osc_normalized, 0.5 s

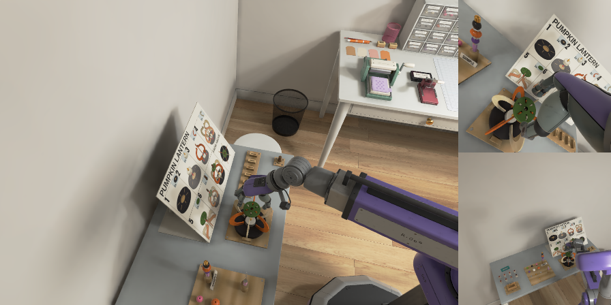R 565 -326 153, -1 1 -100, 96 -29 -1, 66, tips 15 7 122, 24 88 123, 6 87 123, -9 31 77, -18 32 69. Base. Camera 683 185 1070, -5 -62 -78, -100 7 1

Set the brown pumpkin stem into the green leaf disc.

[-0.065, -0.124, -0.028, 0.000, 0.001, -0.111, -0.17, -0.001, 0.048, 0.000, 0.000, -0.043, 0.000, 0.000, -0.042, 0.000, 0.002, 0.000, 0.006, -0.004, -0.002, 0.007, 0.000, 0.000, 0.000]
